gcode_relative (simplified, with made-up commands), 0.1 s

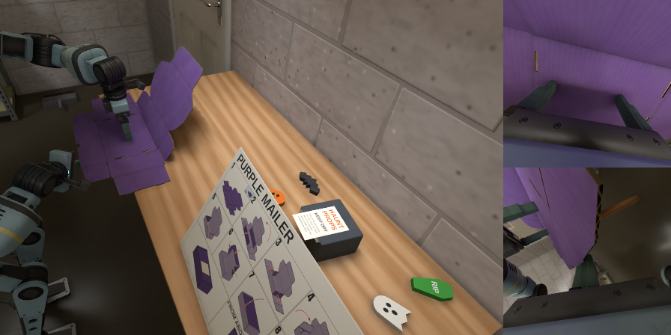R 338 3 -13, 42 75 -50, -37 -37 -85, 0. L 503 98 15, 1 0 -100, -2 -100 0, 110. Base. Camera 419 -890 677, 39 63 -67, 88 -48 6

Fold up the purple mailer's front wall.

T1 G91 G1 X7.4 Y0.4 Z20.6 A-1.0 B0.7 C-1.8 S0.3
T2 G91 G1 X0.0 Y0.0 Z0.0 A0.0 B0.0 C0.0 S110.0
